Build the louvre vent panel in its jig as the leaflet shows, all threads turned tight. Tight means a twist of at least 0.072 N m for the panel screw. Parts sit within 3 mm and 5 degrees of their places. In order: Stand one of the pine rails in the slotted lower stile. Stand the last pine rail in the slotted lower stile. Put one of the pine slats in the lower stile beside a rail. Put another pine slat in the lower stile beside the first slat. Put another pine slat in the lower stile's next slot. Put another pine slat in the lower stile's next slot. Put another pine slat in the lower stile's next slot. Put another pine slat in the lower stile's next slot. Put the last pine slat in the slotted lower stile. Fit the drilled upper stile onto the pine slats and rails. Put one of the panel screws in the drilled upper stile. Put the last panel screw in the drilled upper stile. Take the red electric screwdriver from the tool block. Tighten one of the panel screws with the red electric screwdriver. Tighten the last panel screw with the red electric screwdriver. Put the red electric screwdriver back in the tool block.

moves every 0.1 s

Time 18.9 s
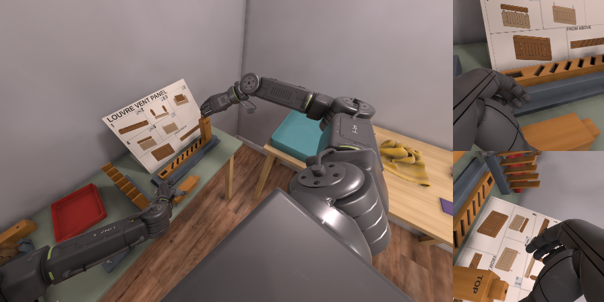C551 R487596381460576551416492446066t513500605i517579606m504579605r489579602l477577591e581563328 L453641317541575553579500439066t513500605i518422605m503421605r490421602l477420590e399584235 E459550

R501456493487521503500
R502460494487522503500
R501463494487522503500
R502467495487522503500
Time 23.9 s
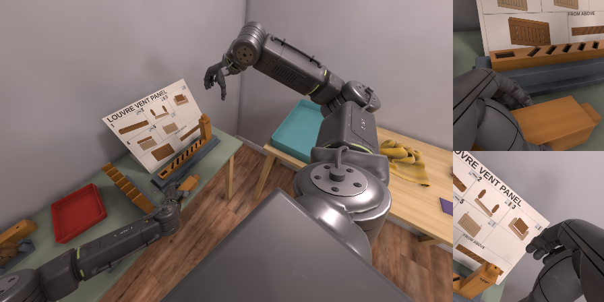C551 R492570374490599510429486569066t513500604i517579606m504579605r489579602l477577591e579556330 L456652321540574554581500441043t513491605i518435605m504435605r490435602l477436592e405594235 E459550

Lt500492499i500504499m500502499r500505500l500503500
L500498499t502472494i500513498m500505498
L500489499500501501500t504455484i499522494m500509497r500505499l500502500
L499477499500502502500t504452480i499524493m500512496r500507498
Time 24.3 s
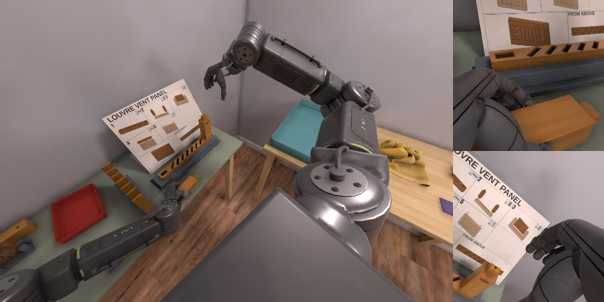C551 R492570374490599510429486569066t513500604i517579606m504579605r489579602l477577591e579556330 L456651321540574554581500441039t514488604i518436605m503437605r489437603l476438592e405594235 E459550

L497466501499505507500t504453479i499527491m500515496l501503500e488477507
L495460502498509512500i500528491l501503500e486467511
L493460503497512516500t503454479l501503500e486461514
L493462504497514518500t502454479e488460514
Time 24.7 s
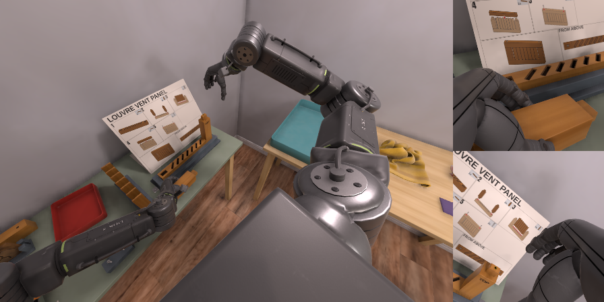C551 R492570374490599510429486569066t513500604i517579606m504579605r489579602l477577591e579556330 L454640321536579550576507435038t516487605i516436605m502437605r489439602l477440592e401585238 E459550

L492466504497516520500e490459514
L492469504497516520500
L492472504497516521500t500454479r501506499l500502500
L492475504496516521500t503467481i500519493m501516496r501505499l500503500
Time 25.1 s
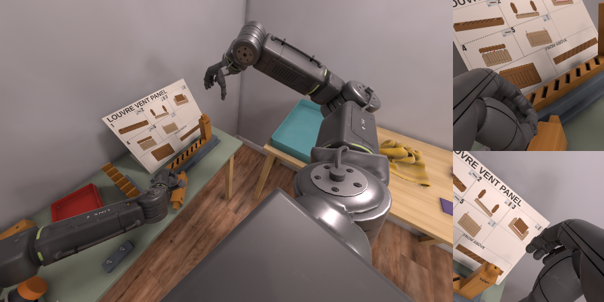C551 R492570374490599510429486569066t513500604i517579606m504579605r489579602l477577591e579556330 L451631323525587542560519423000t514457595i517452601m503449602r490443601l477442592e398573242 E459550

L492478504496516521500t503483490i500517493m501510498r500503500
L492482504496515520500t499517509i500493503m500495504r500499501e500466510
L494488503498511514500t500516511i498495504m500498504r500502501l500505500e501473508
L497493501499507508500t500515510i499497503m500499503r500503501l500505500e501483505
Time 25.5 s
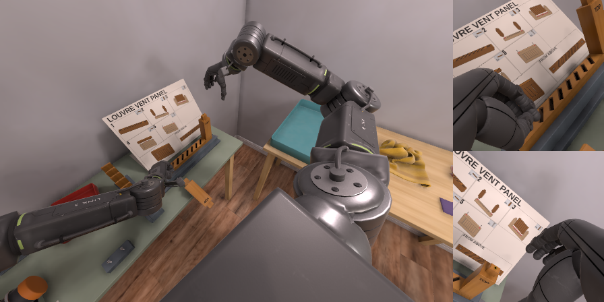C551 R492570374490599510429486569066t513500604i517579606m504579605r489579602l477577591e579556330 L449625324512593535542527414000t513458599i518450604m503452604r490445602l477445592e398562245 E459550

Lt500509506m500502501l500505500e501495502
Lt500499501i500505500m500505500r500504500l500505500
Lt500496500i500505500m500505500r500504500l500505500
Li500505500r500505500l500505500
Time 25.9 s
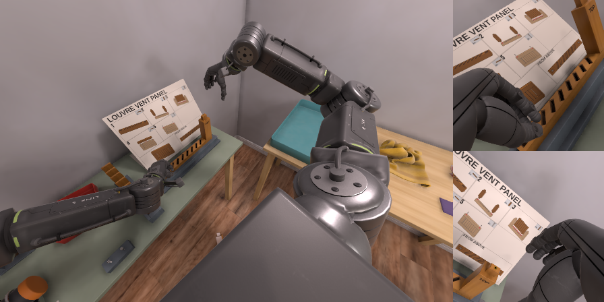C551 R492570374490599510429486569066t513500604i517579606m504579605r489579602l477577591e579556330 L448624325511593535539528412000t513465604i518454606m504456605r490450602l477451592e398561245 E459550

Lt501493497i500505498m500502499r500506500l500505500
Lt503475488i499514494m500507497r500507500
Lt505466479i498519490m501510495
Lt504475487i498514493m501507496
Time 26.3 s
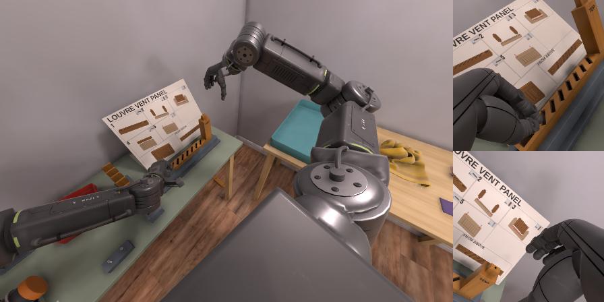C551 R492570374490599510429486569066t513500604i517579606m504579605r489579602l477577591e579556330 L448624325511593535539528412000t512458602i519456605m504458605r490457602l477456592e398561245 E459550

Lt502488494i498509496m500504498
Lt500497498i498504499m498502499
Lt499503500i498499500m499500500
L500490498t499510502i500495502m499493502r499493502l498494501
